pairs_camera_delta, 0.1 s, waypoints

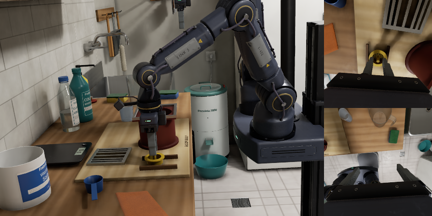R 88 -367 1678, 9 96 28, 6 -29 96, 110. L -26 122 1128, 8 96 28, 6 -28 96, 26. Base. Camera 491, -8 -96 -28

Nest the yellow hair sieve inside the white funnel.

R: position x=+0 y=+0 z=+0 rotation rx=+0.0 ry=+0.0 rz=+0.1 | L: position x=+1 y=+8 z=+3 rotation rx=+0.1 ry=+0.1 rz=-0.3 | base forward=+0 left=+0 turn_left=+0.0
